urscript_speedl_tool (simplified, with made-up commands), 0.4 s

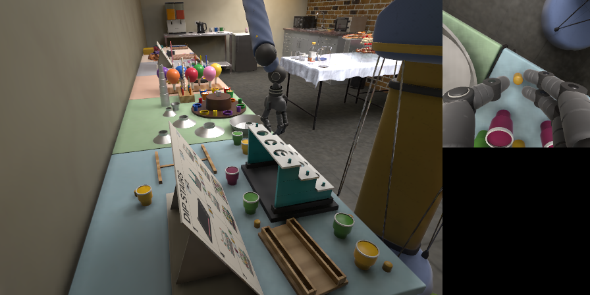R 233 503 1089, 0 100 0, 64 0 -77, 21, tips 0 -22 176, 15 21 178, -15 21 178. Base. Camera 543, -1 47 88, 100 3 0

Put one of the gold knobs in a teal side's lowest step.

speedl(in_tool([-0.002, 0.000, 0.033, 0.01, 0.01, -0.01]), a=5)
rq_move(235)
set_thumb([0.000, 0.008, -0.001])
set_index([0.000, -0.013, -0.001])
set_middle([0.000, -0.011, 0.000])
set_base([0.000, 0.000, 0.000])
